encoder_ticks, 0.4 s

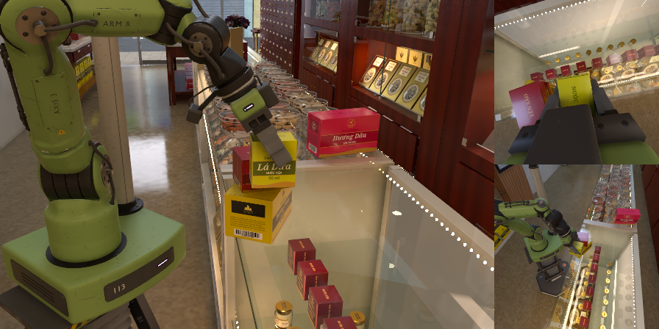R joints -129 -30 -62 120 45 30 -17, 336 196 208, 39 35 -85, 67 -74 0, 53. Torso joints 324. Camera 721 -406 463, -56 74 -36, 80 60 0
580,1703,1342,3416,2556,2392,1851,53,324

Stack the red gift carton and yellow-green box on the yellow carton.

574,1767,1439,3309,2565,2518,1831,36,324
